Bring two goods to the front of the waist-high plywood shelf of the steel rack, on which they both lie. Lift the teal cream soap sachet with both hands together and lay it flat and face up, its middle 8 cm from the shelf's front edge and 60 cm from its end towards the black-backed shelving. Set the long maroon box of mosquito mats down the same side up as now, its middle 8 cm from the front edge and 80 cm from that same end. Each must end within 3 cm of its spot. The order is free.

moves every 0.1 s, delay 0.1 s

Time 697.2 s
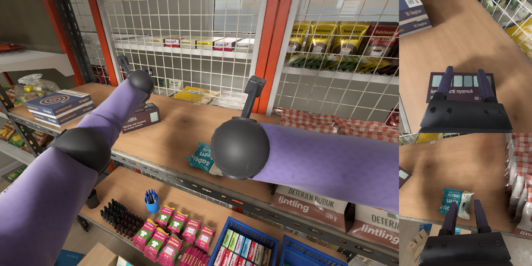C534 R517558326513556582597511477030e561532262 L444562390457555572586500551044e454546301

hold
L501499496
hold
L502492495499501499500
L503481492498503499500
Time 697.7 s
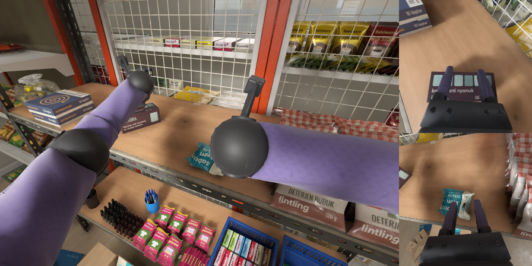C534 R517558326513556582597511477030e561532262 L444562390457555572586500551044e453546301

L504469488496505498500
L505459485493508498500
L508464483491511497500
L510483481489512496500
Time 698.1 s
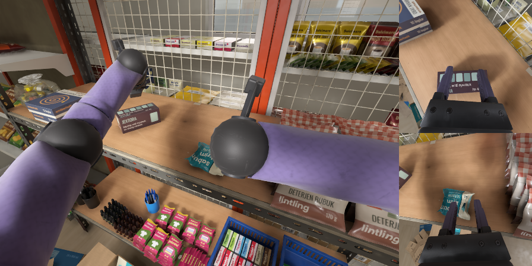C534 R517558326513556582597511477030e561532262 L446549387465561571590501544044e452540301

L509508480489513496500
R500500499 L509532482491513496500
L507540485493510497500
L505533488495507497500
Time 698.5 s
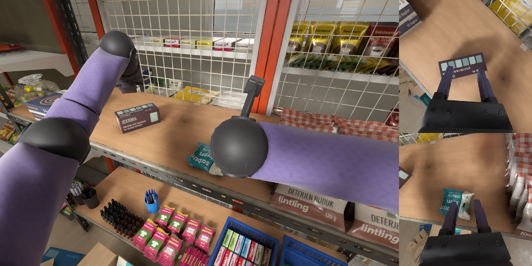C534 R517558327513556582597511477030e561532262 L450551380482573566597501525044e446542299

L504521491496504498500
L502509495
hold
hold
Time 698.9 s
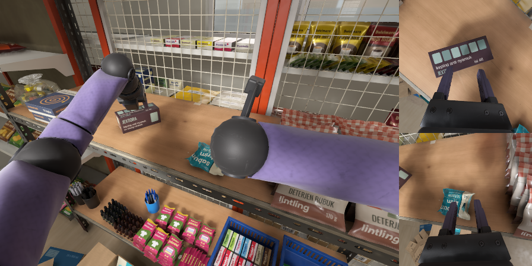C534 R517558327513556582597511477030e561532262 L451561377488577563598500519044e442548298

hold
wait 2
L500499499
hold
L501499498
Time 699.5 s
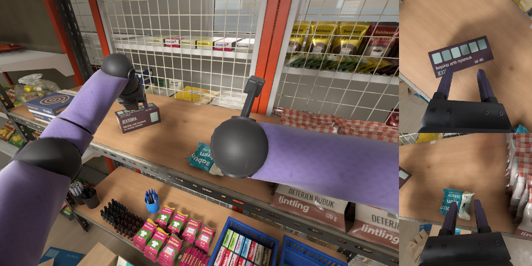C534 R517558327513556582597511477030e561532262 L451561378488577563598500519044e443548298

hold
hold
L498499502503498501500
L496499507505496502500
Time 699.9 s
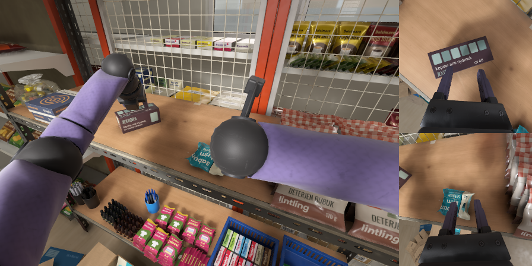C534 R517558327513556582597511477030e561532262 L451561378488576563598500519044e443548298

L495499511507494502500
L493499514509493502500
L492498516510493503500
L492498515510493503500
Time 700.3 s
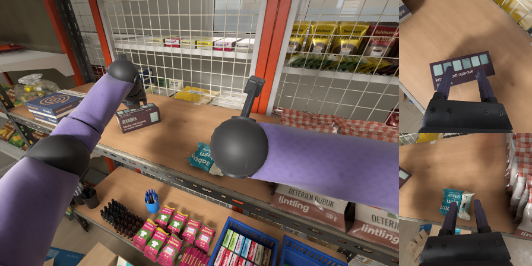C534 R517558327513556582597511477030e561532262 L448562385479568570596500528044e446548299

L494498511508494502500
L496498506506496502500
hold
L500499497501499500500
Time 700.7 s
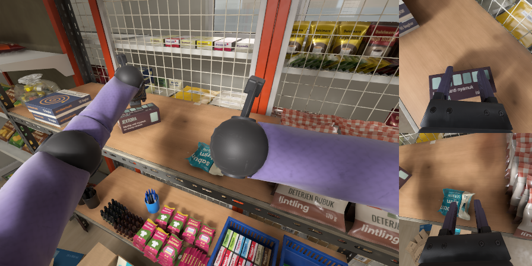C534 R517558327513556582597511477030e561532262 L445561390472560575594500535044e450546300

hold
hold
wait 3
L501498495
hold
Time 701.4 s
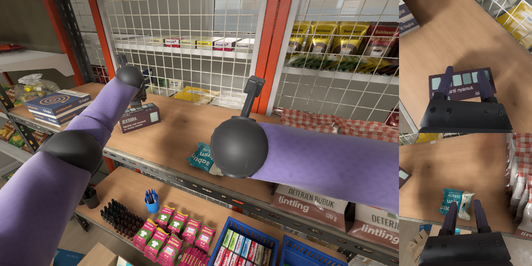C534 R517558327513556582597511477030e561532262 L445561390471560575593500536044e450546300

hold
hold
L499503496503494501500
L497506495505487503500
L498509495504488503500
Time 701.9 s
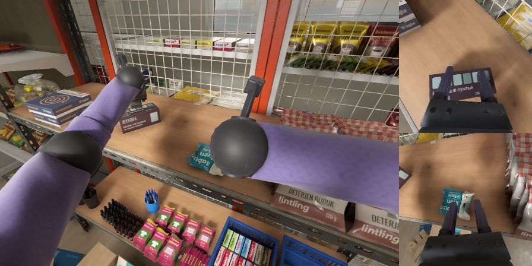C534 R517558327513556582597511477030e561532262 L445562390466558574591500542044e451548300

L500509494503491501500
L503506489501491500500
L505503484499489499500
L508501481498486499500
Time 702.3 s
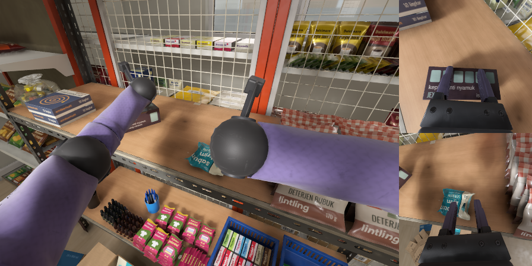C534 R517558327513556582597511477030e561532262 L445566388455555570584500554044e453550300

L510500479498485498500
L510500478498485498500
L510500478497484498500
L510500478497484497500
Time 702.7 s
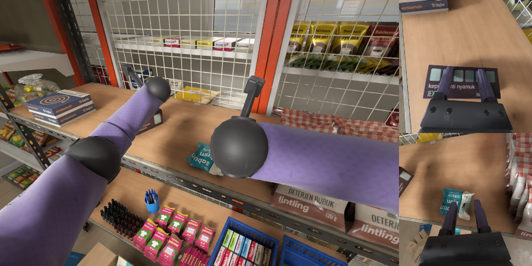C534 R517558327513556582597511477030e561532262 L449566381442558558571499571044e458550301

L510499478498485497500
L509496480498487498500
L507491482498489498500
L505485486
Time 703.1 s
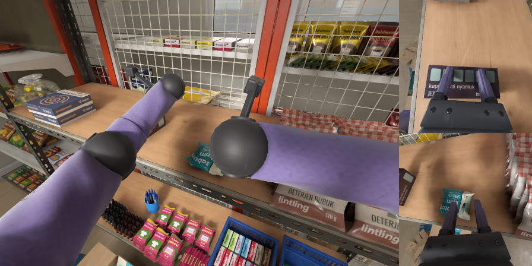C534 R517558327513556582597511477030e561532262 L453566374433562542553500585044e464547302

L502482490500499500524
L500488494498506500500e492496500
L501496497496513499500
L502501498495519498500
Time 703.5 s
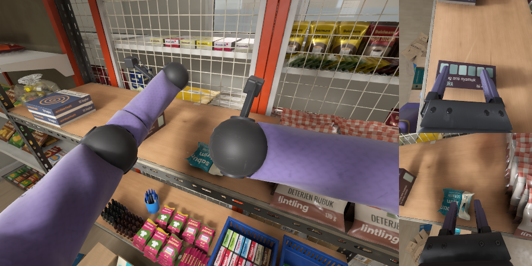C534 R517558327513556582597511477030e561532262 L454560371434563540552501585064e463545302

L503502499494525498500
L503501499493528498500
L503502499493528497500
L503502499493528497500
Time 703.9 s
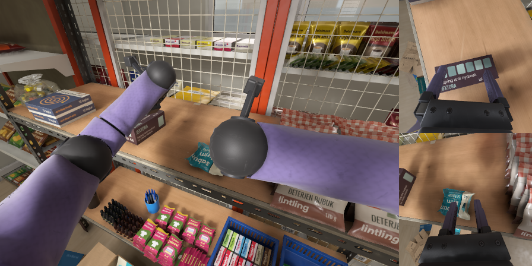C534 R517558327513556582597511477030e561532262 L456561371455570556582506557068e449550300

L504502499492528498500
L504501498492528498500
L504501498493528497500
L504501497493528497500
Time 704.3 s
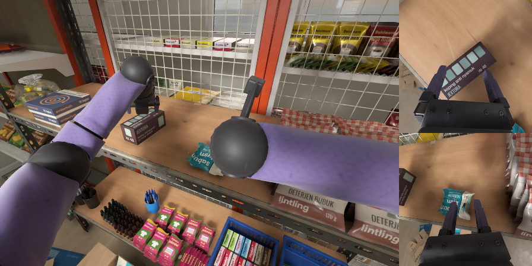C534 R517558327513556582597511477030e561532262 L457562372480577560597508523068e444551298

L504501496493528498500
L504501496493527498500
L503501496494525498500
L503501496495520498500
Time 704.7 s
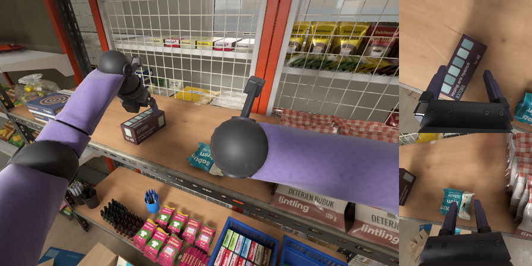C534 R517558327513556582597511477030e561532262 L459563371508584554598504480068e441549297

L502500496496514499500
L502499497498507499500
L501499497500502500500
hold
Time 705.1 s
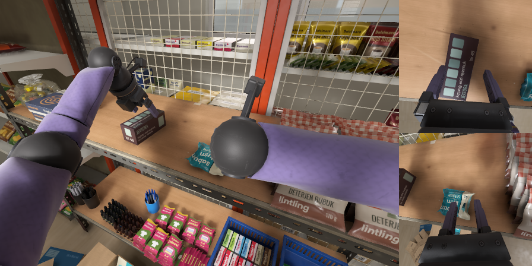C534 R517558327513556582597511477030e561532262 L460563371521587545591500458068e443546298

hold
hold
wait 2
L501499498
hold
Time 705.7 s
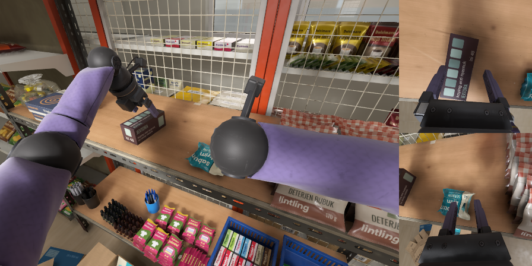C534 R517558327513556582597511477030e561532262 L459563371521586546591500458068e443546298

hold
L500500497
hold
L498502499500502500500
L494507503500504500500
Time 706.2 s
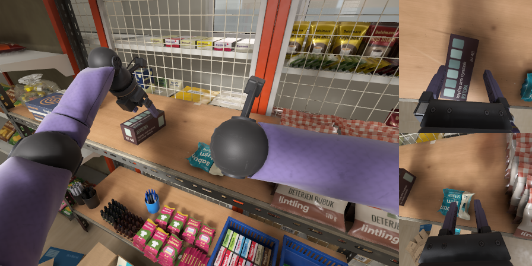C534 R517558327513556582597511477030e561532262 L459563371521586546591500458068e443546298

L494513503500504500500
L497518499500503500500
L500520497500501500500
L501519497
